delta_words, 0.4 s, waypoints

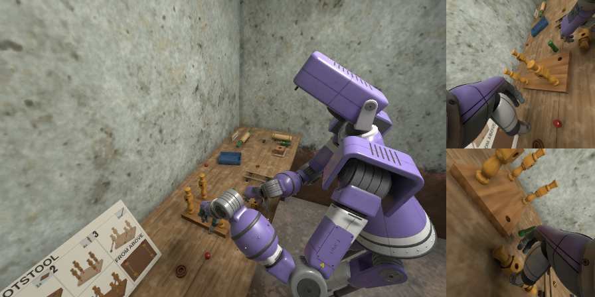R 132 771 768, 21 91 37, -87 0 49, 52, tips 15 14 124, 24 81 125, 6 80 125, -10 40 66. L -83 630 513, -29 95 -11, 35 0 -94, 41, tips 15 -19 124, 23 -75 125, 7 -75 125, -10 -40 66. Base. Camera 1583, -2 50 87, 100 4 0

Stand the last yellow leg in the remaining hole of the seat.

R right 7 down 29 away 11 close 9t500505500i500495500m500495500r500500499 L right 0 open 1t500500500i500501500r500500500 B500500500
